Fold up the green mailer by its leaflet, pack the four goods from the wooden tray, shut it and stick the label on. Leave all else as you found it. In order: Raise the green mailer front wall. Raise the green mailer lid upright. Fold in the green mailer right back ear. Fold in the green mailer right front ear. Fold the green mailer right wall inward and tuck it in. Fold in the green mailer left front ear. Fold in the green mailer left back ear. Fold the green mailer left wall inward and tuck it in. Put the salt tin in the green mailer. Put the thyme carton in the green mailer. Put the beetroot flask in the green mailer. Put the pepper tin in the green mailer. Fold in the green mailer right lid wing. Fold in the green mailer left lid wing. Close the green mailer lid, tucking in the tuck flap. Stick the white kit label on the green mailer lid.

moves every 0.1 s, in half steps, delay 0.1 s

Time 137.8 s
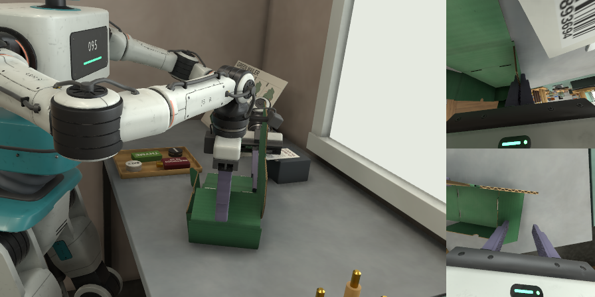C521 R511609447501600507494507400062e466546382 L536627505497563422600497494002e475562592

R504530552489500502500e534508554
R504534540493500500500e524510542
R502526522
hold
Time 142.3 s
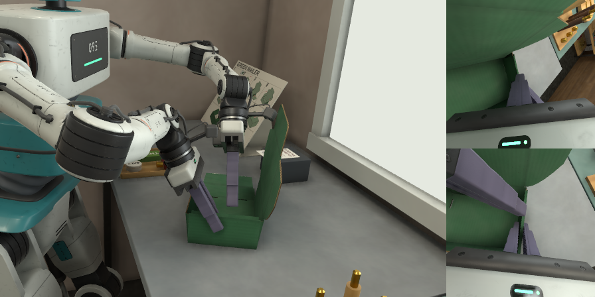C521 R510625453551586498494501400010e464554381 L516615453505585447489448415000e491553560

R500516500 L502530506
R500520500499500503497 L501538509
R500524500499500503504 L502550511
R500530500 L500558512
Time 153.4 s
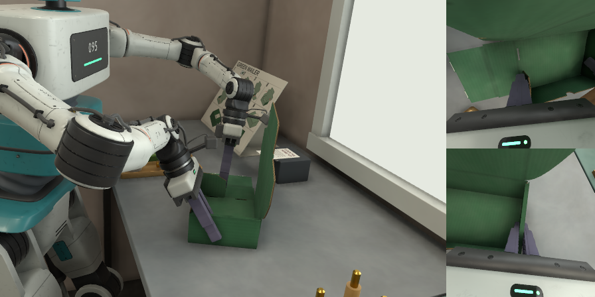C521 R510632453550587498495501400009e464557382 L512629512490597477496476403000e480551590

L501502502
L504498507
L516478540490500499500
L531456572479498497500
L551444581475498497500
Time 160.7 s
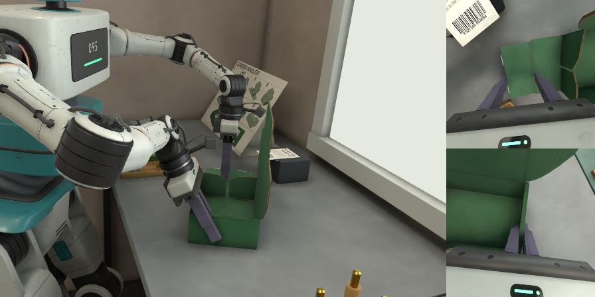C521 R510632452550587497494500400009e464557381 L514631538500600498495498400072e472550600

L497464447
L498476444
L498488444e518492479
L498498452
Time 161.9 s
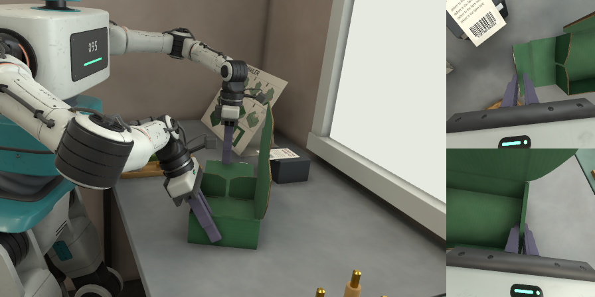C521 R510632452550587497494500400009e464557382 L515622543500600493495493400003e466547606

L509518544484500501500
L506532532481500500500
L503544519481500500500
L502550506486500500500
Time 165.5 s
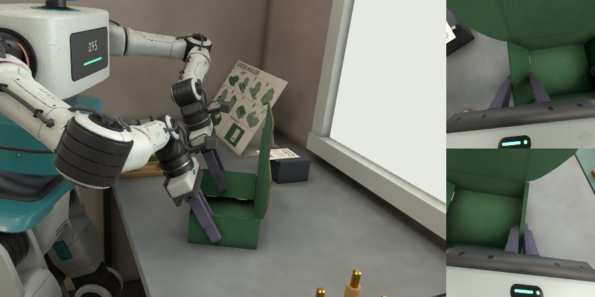C521 R510633452549587498494500400019e464558382 L513626506547588498495500400034e486550580

R502496499 L498506504500502496490
R501490497 L500502507
R500484500 L501502509501500502490
R496456500 L502502511501500502490
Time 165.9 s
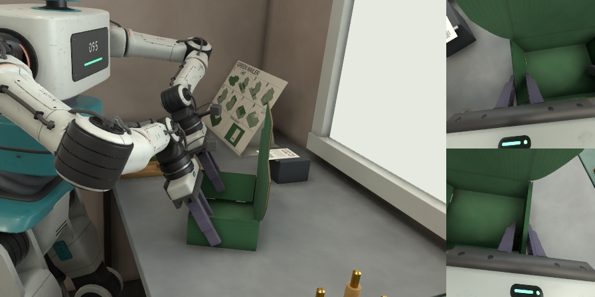C521 R510632452550587498494501400026e464557381 L512627506550586497495500400022e485550581

R489426502499500498496 L501500513500500500490
R487412501e505450492 L501500513500498500490
R488412507501500502491 L500500512500498500491
R500424538511496510500 L500500507
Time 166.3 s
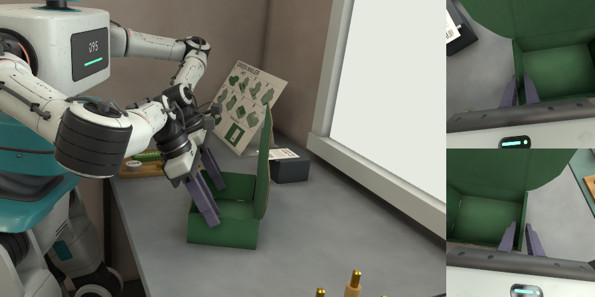C521 R508616453551586498495501400018e464548380 L512627509550586497495499400015e484550584

R514442574523492518494 L500500504
R524464598530490521500
R528484612530490521497e531506549
R529498617530490521500e531514554
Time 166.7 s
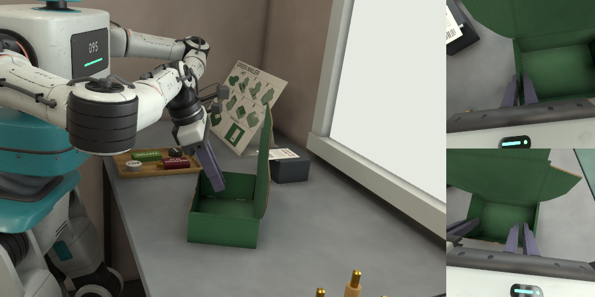C521 R511605469539591516499518402006e470546387 L512627510550586497495499400013e483550584

R529502617532490520494
R526508616532490520500
R522514614532490520500 L500500500500500500490
R517532603530490517500
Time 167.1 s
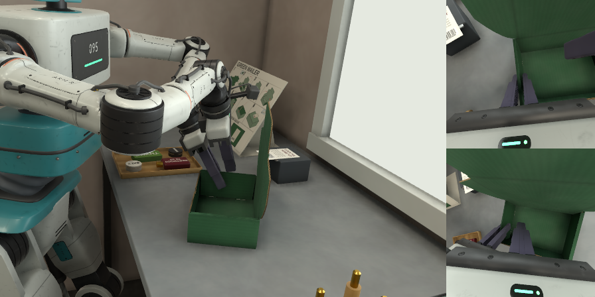C521 R517606495522589539501540408000e475553401 L512627510550586497495500400012e484550584

R512548582526492515500
R505548546515496509500 L500502500
R501542513
R499534498502500499500 L500504500500500500497
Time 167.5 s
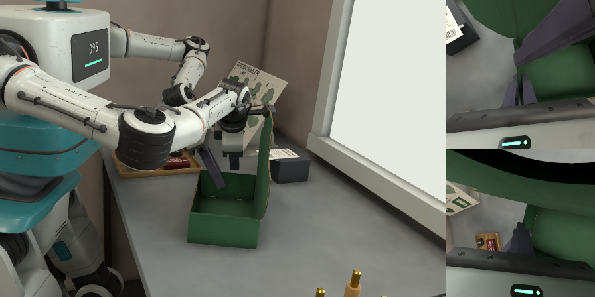C521 R519613509511584553501553415000e476561408 L512627510550586497495499400010e483551584

R500528493e496508493 L500508500
R500528493 L500512500
R501538490 L500516500
R501546490 L500520500501500502500
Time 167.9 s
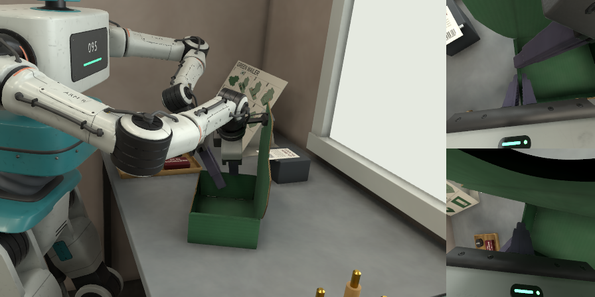C521 R519616509512583555502555417000e475563406 L512627510551586497495500400009e483551584

R500554488 L500522500
R500554488 L500526500
L500526500
R501548490
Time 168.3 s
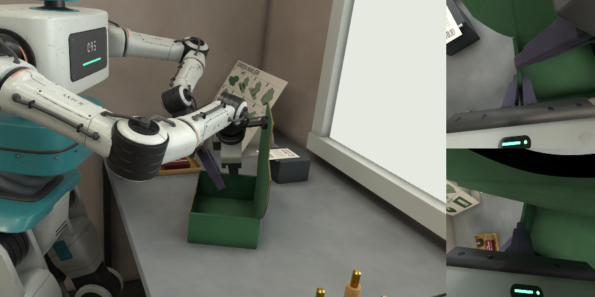C521 R519617509512581557502557418000e474564406 L512628510551586498495500400009e483551584

hold
hold
R502526480 L500518500499500503495
R500504469 L497514499
R490480466493498500500 L489510502499498503500e500500500
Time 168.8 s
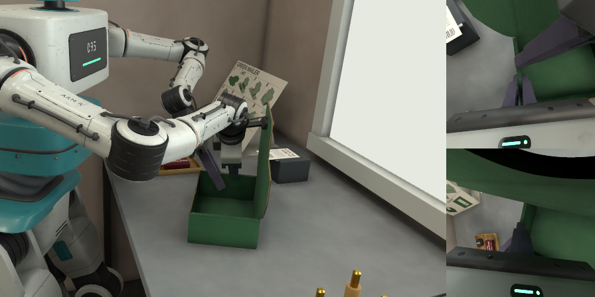C521 R519618508512582556502556417000e474564405 L512628510551586498495500400009e484552584

R477456472497494499500 L480508506499496503500e500498500
R461462468497492499500 L463506512499492503500e499504498
R449470468499490498500 L453506515501490502500e499512498
R442472468500490500500 L449506516501488502500e500516496
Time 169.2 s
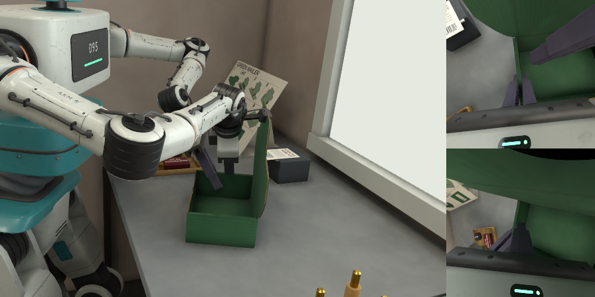C521 R514612501510584554504554416000e473561398 L509628511551586499498500400009e484551584

R446476470499490503500 L452506514501490502500e501512494
R467486481498492501500 L469506510501494502500
L486506504500498500517
L497504502
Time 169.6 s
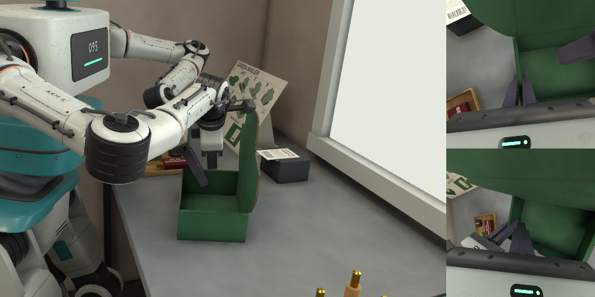C521 R504607495507584554510553416000e469559390 L500628514550586502505500400009e483553583

L498500501
L498496501
L499488498500500500500
L492458498
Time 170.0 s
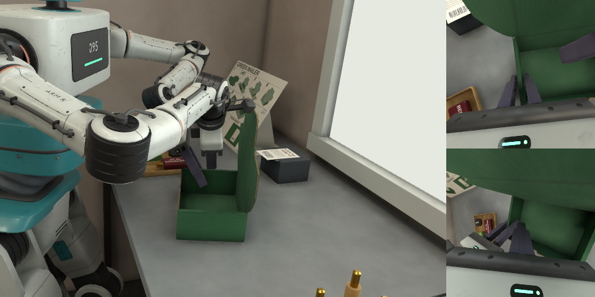C521 R504607495506584554511553416000e470559390 L500628514550586503505500400026e483553583

L487428499
L486424500e504458500
L488438500e504460500
L496466500
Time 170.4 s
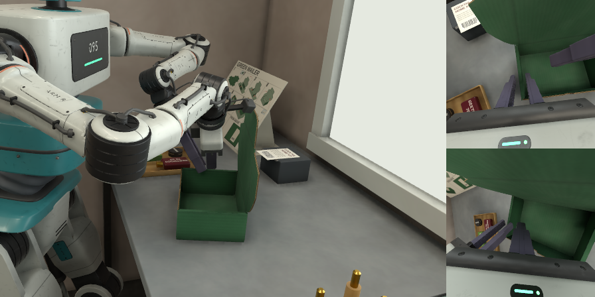C521 R504607495506584554511553416000e470558390 L497615514550586502505500400026e484547584

L500490500
hold
hold
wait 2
R500500500
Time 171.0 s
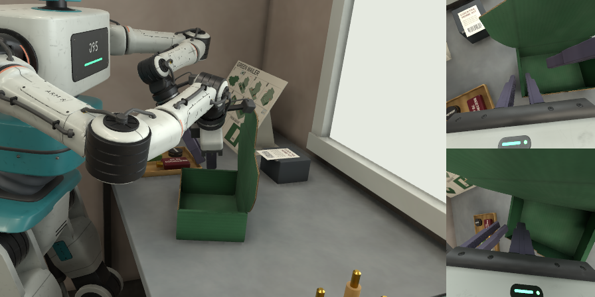C521 R504607495506584554511553416000e470559390 L497611514550587503505500400026e484544583

L497500499
hold
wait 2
R500500500 B496500503
B483500514
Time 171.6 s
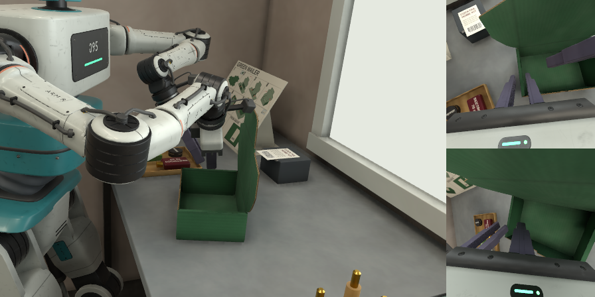C521 R504607495506584554511553416000e470559390 L496611514550587503505500400026e484544583

R498498501 B467499527
L495496503 B455498538
R495498503 B451498541
B455499538
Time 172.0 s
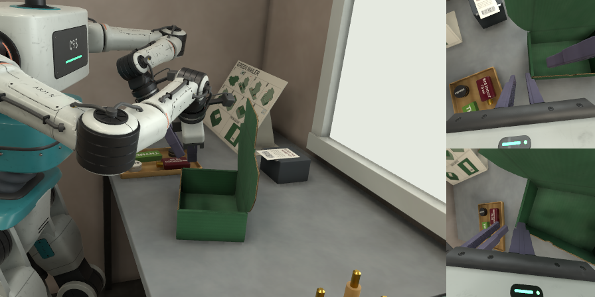C521 R488607505501584554518553417000e464558397 L479611523550587507514500401026e465544590

B467499528
B484499514
R505502497501500502500
L506504498
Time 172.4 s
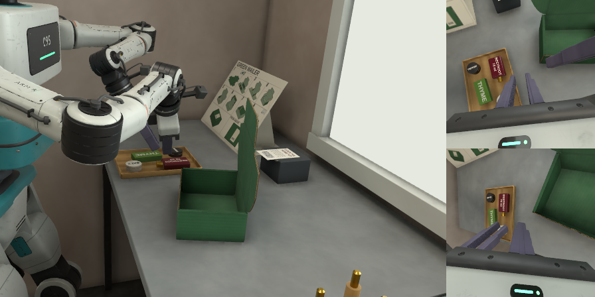C521 R474607513498584554524553419000e457558404 L464611530550586510521500402026e441544597

hold
hold
hold
hold
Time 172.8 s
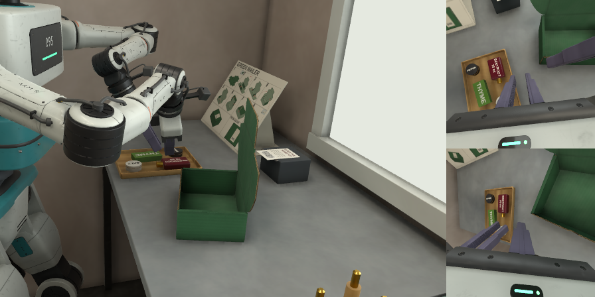C521 R475607512497584554523553419000e458559403 L465611529549586510521500402026e442544596

R517492449501482490510 L479514523492472510512
R533486399502466477509 L459526544486442518524
R540482376503460475500 L449532551483432522500
R541482377503458475512 L447534547483432522535e468522532
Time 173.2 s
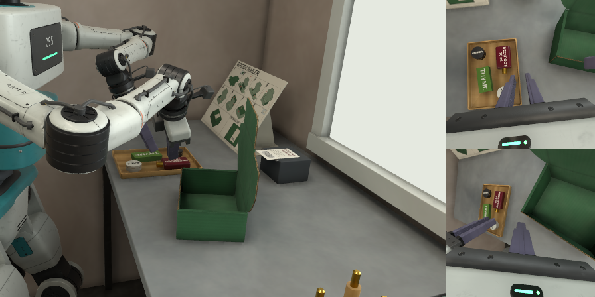C521 R479605498497584555542551424004e454558395 L460615535538591516547496412026e440547599

R544478382502458473500 L445538544483430522500e465520534
R547474383502460473507 L447538536483434522517e460518534
R551470385502460473500 L457530525487448517500
R553468389500458474504 L469520515492466510500
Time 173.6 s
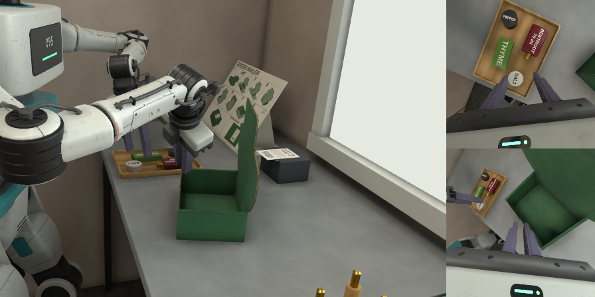C521 R489599472498583556571541443015e444556379 L448622544513598517584498445066e432552606

R555462392500458474500 L484510508496482505500
R558456397502458473504e493476488
R565448405502458473500
R574444415502460473507
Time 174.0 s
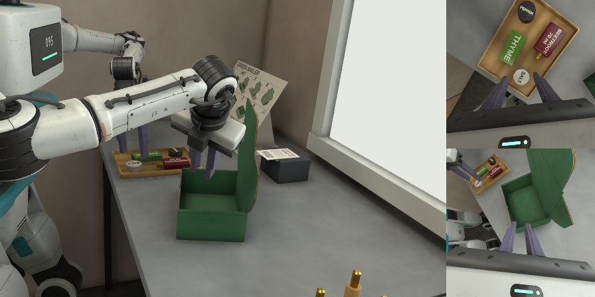C521 R503589446496583556593523472023e440551375 L445624546508598516590500456066e429553609

R582444434500462474500
R586446453500464474500
R584474480499466477500
R581510505501468478500
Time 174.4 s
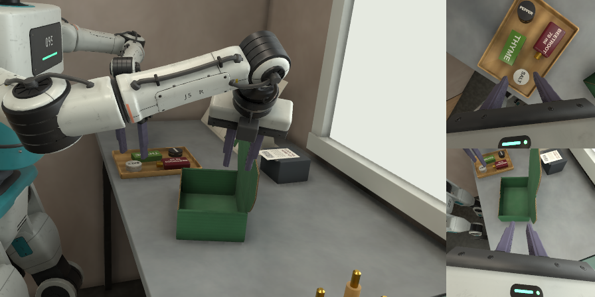C521 R520579435496582557600505499030e451544387 L445624546508598516589500455066e429553609

R559524515499478484500
R528516511
hold
hold
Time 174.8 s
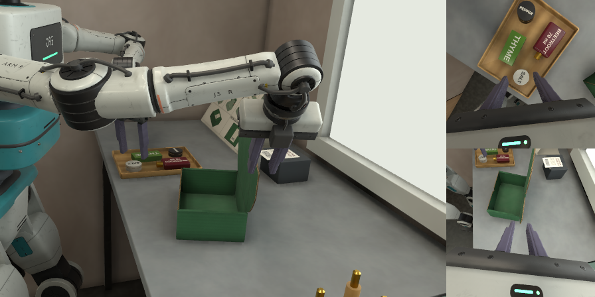C521 R528582437496583556600499509030e457542397 L445624546508598516589500455066e429553609

hold
hold
hold
R501500502500498500500
L501500502
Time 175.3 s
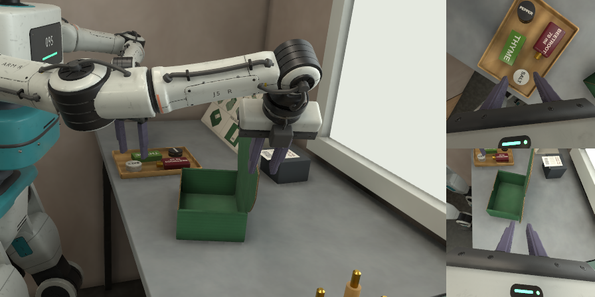C521 R528582437496583556600498509030e457542397 L445624546508598516589500455066e429553609

hold
hold
L500502500
L500520500
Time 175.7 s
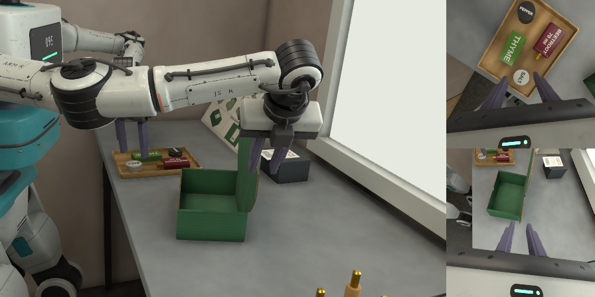C521 R528582437496583556599498510030e457541398 L445624546508598516589500455066e429553609

L500538500
L500544500
L500540500
L500524500
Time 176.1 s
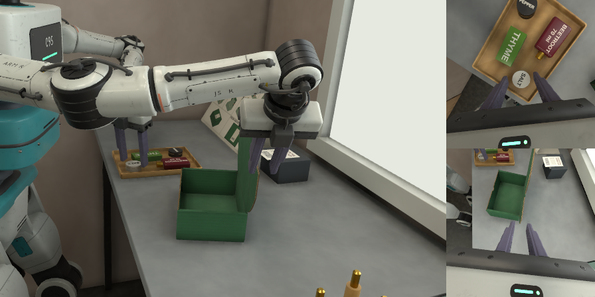C521 R528582437496583556599498510030e457541398 L445632546508598516590500455066e428556609

hold
hold
L500500500500502500496
hold
L500500500500500500500
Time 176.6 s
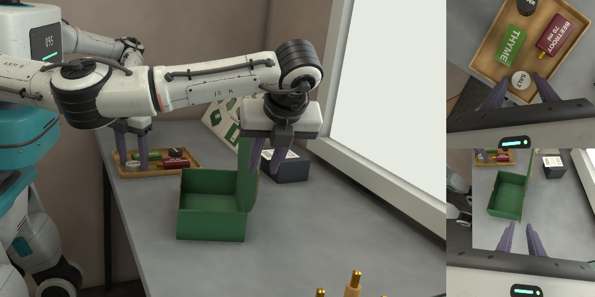C521 R528582437496583556599498510030e457541398 L445634546508598516589500455066e428558609

hold
L500500500500500500496
hold
L500500500500500500496
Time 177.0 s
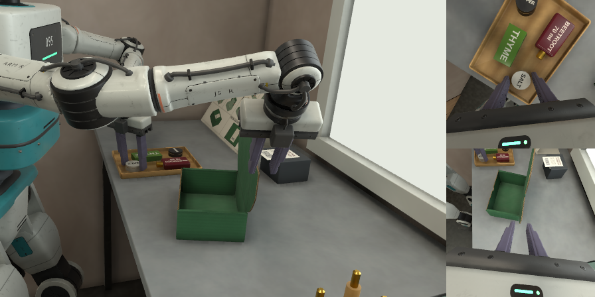C521 R528582437496583556599498510030e457541398 L445634546508598516589500455058e428558609

hold
L500500500500500500496
hold
L500500500500500500496
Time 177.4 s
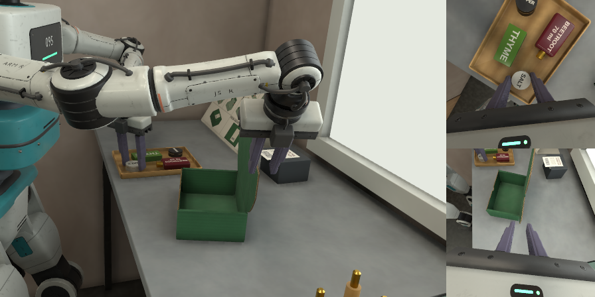C521 R528582437496583556599498510030e457541398 L445634546508598516589500455050e428558609

hold
L500500500500500500496
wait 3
L502470499
L509440492500504500500
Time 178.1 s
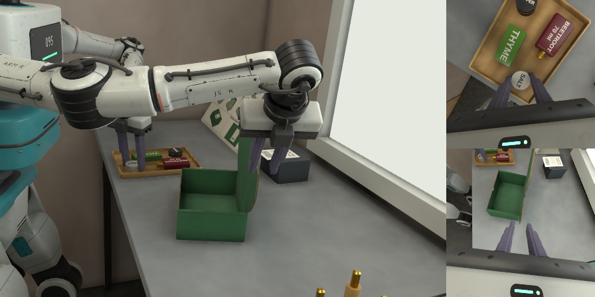C521 R528582437496583556599498510030e457541398 L445634546508598516589500455047e428558609

L534422471500518500500
L561418447500534500500e556456458
L583432429500540500500e568458436
L595452419500540500500
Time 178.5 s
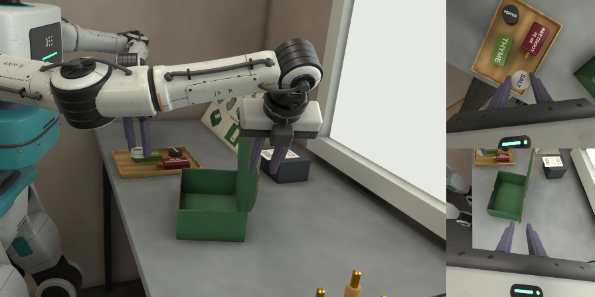C521 R528582437496583556599498510030e457542398 L452619540510598514582500443047e434551604

L601468413500542500500
L604476411499542498500
L604484411499540498500
L606490409498540497500
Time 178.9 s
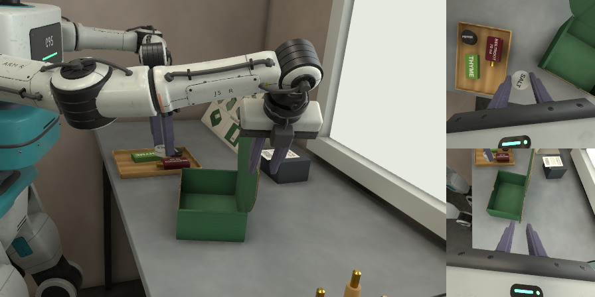C521 R528582437496583556599498510030e457541398 L473610521513599511561501421047e448546587

L606496409498542497500
L607500411498542497500e530492401
L607508411498542497500e521494399
L605516415500540496500
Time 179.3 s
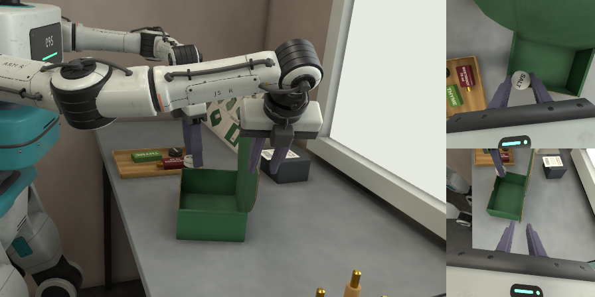C521 R528582437496583556599498510030e457541398 L496609501515599506534501406047e456544566

L591536426500536496500
L572556442500530496500
L542576469500516496500
L516584492501506497500
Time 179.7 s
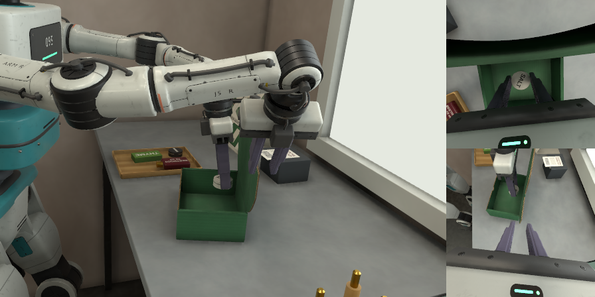C521 R528582437496583556599498510030e457541398 L514615484516599502508500400047e457547542

L504574502
L502556503
L501540502
L498528501500500500512
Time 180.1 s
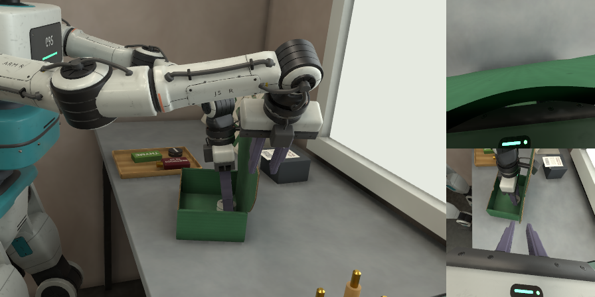C521 R528582437496583556599498510030e457541398 L516631483517598501505500400047e455555538

L500514500
hold
hold
hold
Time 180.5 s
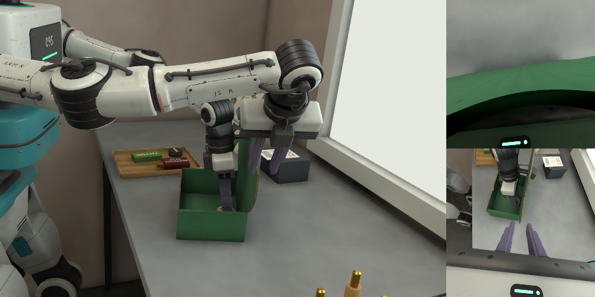C521 R528582437496583556599498510030e457541398 L516634483517598501505500400047e455557537

hold
L498496501
L500474500
L500448500e508466509
